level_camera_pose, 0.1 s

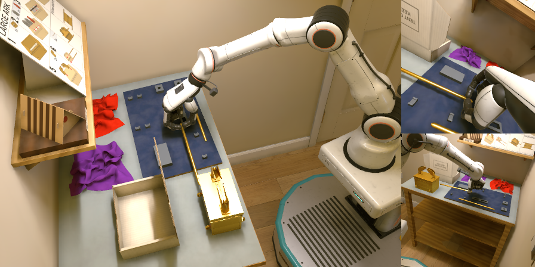R -142 1086 971, 2 99 -13, -98 0 -19, 0, tips 25 54 155, 29 77 157, 9 64 90, -15 61 80, -31 59 73. Camera 1136, -5 76 65, 100 6 0
R465771493502599487402500481000t500500500i500500500m500500500r500500500l500500500

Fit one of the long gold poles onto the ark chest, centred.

R465772493502599490401500483001t501512494i501487493r500500499l501500500
